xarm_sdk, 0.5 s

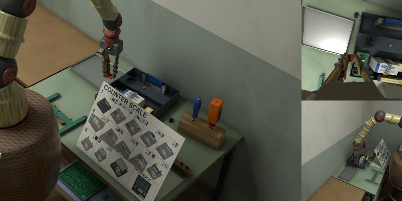R 612 -130 117, 0 1 -100, -6 -100 -1, 25. Base. Camera -845 -790 1367, 72 22 -66, 36 -93 8
arm.set_servo_cartesian([612.5, -129.9, 117.2, -179.5, 0.1, -3.7])
arm.set_gripper_position(161)
base.move(0.0, 0.0, 0.0)

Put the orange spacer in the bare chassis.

arm.set_servo_cartesian([658.1, -210.8, 108.7, -179.8, 0.2, -15.7])
arm.set_gripper_position(110)
base.move(-0.1, 0.0, 0.0)
